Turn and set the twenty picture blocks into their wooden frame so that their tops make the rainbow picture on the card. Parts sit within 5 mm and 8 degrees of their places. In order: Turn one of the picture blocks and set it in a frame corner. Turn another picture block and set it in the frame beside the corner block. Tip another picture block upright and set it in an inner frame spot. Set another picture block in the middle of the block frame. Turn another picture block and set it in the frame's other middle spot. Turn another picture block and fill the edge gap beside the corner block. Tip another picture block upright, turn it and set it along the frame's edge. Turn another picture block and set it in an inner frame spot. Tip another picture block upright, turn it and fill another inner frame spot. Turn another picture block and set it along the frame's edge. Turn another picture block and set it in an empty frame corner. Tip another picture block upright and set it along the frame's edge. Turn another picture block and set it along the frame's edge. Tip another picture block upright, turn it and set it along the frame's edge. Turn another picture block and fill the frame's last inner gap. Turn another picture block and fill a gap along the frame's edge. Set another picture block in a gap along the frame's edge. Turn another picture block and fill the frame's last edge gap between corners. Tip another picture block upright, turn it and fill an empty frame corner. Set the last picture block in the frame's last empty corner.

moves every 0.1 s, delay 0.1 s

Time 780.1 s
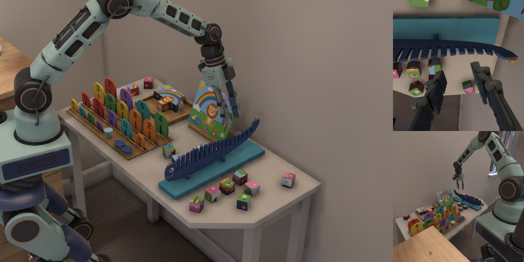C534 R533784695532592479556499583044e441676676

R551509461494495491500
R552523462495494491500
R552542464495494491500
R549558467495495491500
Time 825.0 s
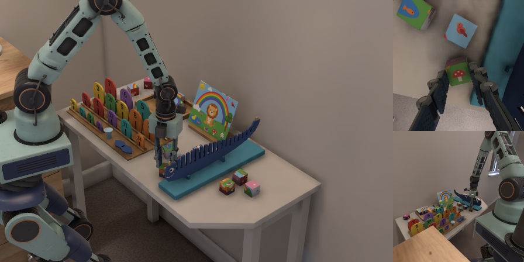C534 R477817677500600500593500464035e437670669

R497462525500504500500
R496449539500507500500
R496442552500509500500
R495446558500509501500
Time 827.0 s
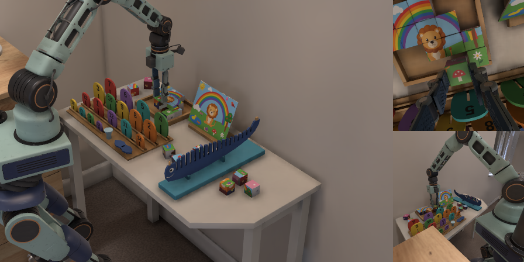C534 R469805766500600500563500422035e424681713

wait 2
R501505501500499500500
R502510501
R503513501
R503512501
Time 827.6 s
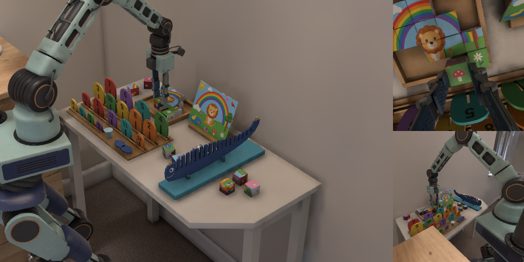C534 R469807766500600500563500423035e425683713

R502512501
R502511500
R502509499
R501508499
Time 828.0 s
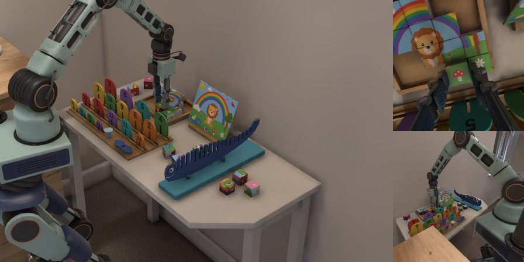C534 R470812766500600500564500423035e427686715

R500505500
hold
hold
R500500500500500500510
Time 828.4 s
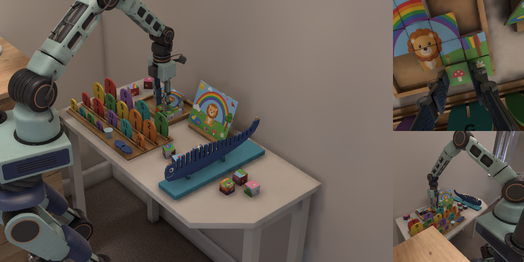C534 R471815766500600500563500423035e427687716

R500500500500500500509
hold
hold
R501495498
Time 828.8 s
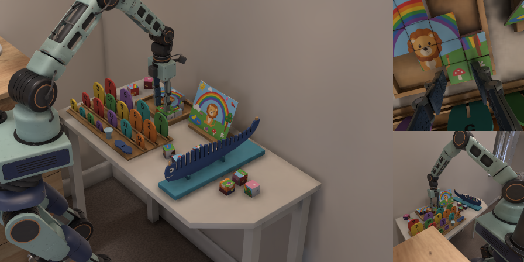C534 R471815766500600500563500423044e427687716

R503485494
R509469482
R517452467500499500500
R524442455
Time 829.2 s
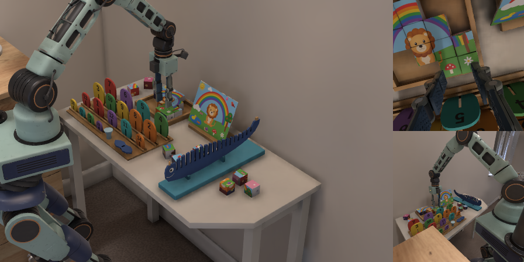C534 R473805761500600500564500423044e426682712

R527444447
R528460445
R529480444
R529494443e507495479
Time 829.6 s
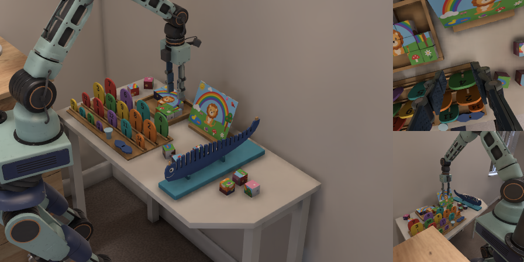C534 R485784738500600501564500423044e424669694

R530499443
R529500445500499500500
R529500445
R529500443
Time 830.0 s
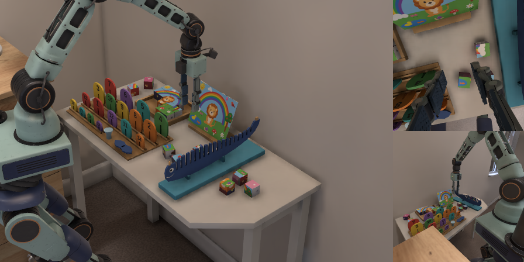C534 R498784713500600501565501424044e428668685

R529500444
R529501444
R529500444
R529500444
